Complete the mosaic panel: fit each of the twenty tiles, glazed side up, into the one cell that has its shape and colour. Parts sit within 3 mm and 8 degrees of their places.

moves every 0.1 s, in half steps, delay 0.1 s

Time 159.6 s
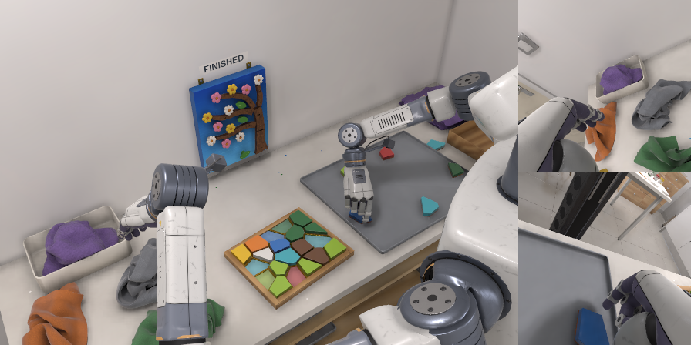C539 R566750502500600500507500400036t515512624i515582625m506544574r490540566l478539559e629663511 L450668404500600500579500438096t515512623i521394624m504394625r488393622l472396602e476663318

R500514500
hold
hold
Rt500505500i500495500
hold
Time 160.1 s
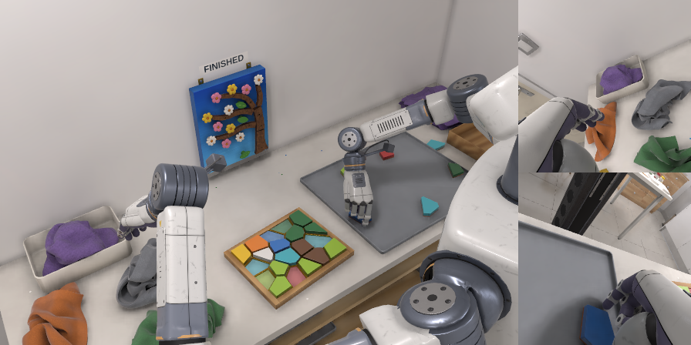C539 R566752501500600500507500400035t515512624i515581625m506544574r490540566l478539559e628664511 L450667404500600500579500438096t515512623i521394624m504394625r488393622l472396602e476663318

Rt500505500i500495500
Rt500504500i500495500
Rt500504500i500495500
Rt500499500i500499500
Rt500503500i500496500m500500499
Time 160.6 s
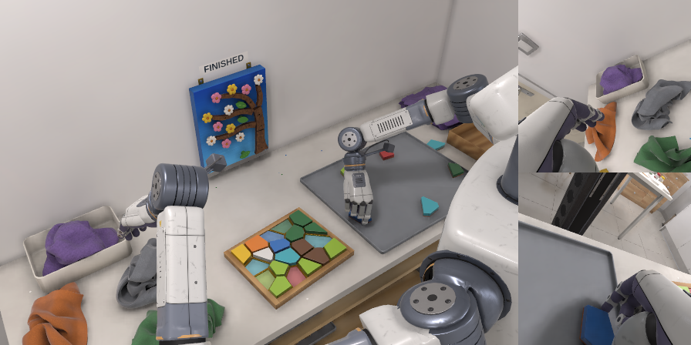C539 R566752502500600500507500400028t515517624i515575626m506544574r490540566l478539559e628664511 L450668404500600500579500438096t515512623i521394624m504394625r488393622l472396602e476663318

Rt501508499i501492499m500500497r500500497l501500498
R500498500t501512499i501489498
R500488500m500500497r500500497l501501497
R498476499500502500500t501513498i501488498m500500497r500500497e505482504
R496468499500510500500m500500497l501500498
